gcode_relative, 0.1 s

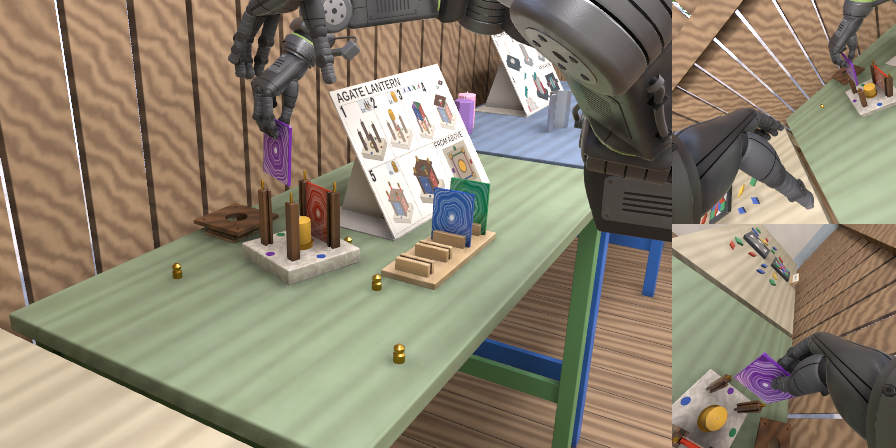R 609 54 243, 9 -4 -99, 42 91 0, 1, tips 13 33 105, 20 47 105, 6 46 106, -8 35 49, -18 34 44. L 421 320 384, 0 0 -100, -100 10 0, 81, tips 13 10 103, 18 -89 104, 3 -90 105, -11 -90 102, -24 -88 86. Base. Camera 30 973 502, 43 -83 -36, -89 -46 -1

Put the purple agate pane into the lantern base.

T1 G91 G1 X1.0 Y-0.9 Z-6.7 A0.0 B0.0 C0.0 S0.5
